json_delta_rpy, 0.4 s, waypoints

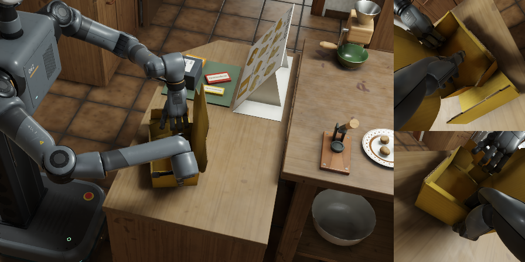R 633 -139 828, 4 0 -100, -23 97 -1, 3, tips 16 38 123, 24 56 124, 6 59 123, -14 60 120. L 558 89 887, -1 33 -94, -34 89 32, 0, tips 66 -95 80, 27 -81 105, 6 -84 111, -16 -79 106. Base. Camera 861 -1195 2179, -12 69 -72, 98 21 4

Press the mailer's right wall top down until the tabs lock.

{"right": {"position": {"x": 0.7, "y": -0.6, "z": -2.4}, "rotation": {"roll": 0.0, "pitch": 0.0, "yaw": -0.3}, "grip": 0.00, "thumb": {"thumb_x": 6.1, "thumb_y": 33.7, "thumb_z": -17.6}, "index": {"index_x": -2.0, "index_y": -18.8, "index_z": -8.1}, "middle": {"middle_x": 0.0, "middle_y": -11.7, "middle_z": -5.9}, "ring": {"ring_x": 0.0, "ring_y": -5.5, "ring_z": -1.7}}, "left": {"position": {"x": 0.3, "y": 16.6, "z": 2.5}, "rotation": {"roll": 0.3, "pitch": 0.3, "yaw": 0.0}, "thumb": {"thumb_x": 0.7, "thumb_y": 0.1, "thumb_z": -0.5}, "index": {"index_x": -0.1, "index_y": -0.5, "index_z": 0.4}, "middle": {"middle_x": 0.0, "middle_y": -0.1, "middle_z": -0.1}, "ring": {"ring_x": -0.2, "ring_y": 0.1, "ring_z": 0.0}}}
